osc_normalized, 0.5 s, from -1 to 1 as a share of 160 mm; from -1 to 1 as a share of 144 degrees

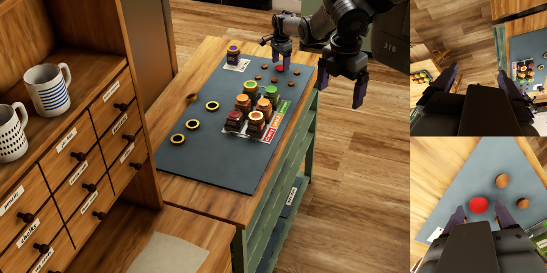R -219 -741 50, 0 0 -100, 22 98 1, 70. L 316 -54 553, 0 0 -100, 0 -100 0, 94. Base. Camera 1156 522 1333, -44 -60 -67, -76 65 -8

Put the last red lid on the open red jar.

[0.000, 0.000, -0.062, 0.000, 0.000, 0.000, -0.50, 0.000, 0.000, 0.000, 0.000, 0.000, 0.000, -1.00, 0.000, 0.000, 0.000]
